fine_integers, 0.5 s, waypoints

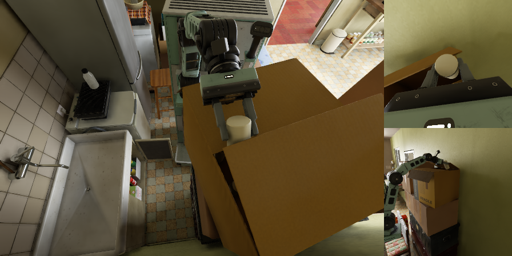R 822 19 1886, 94 24 -24, 22 -97 -11, 45. Camera 990 -63 2175, -50 -2 -87, -8 100 2
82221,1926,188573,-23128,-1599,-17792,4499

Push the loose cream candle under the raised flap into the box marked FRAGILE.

82666,1980,190180,-22975,-1875,-17630,3489
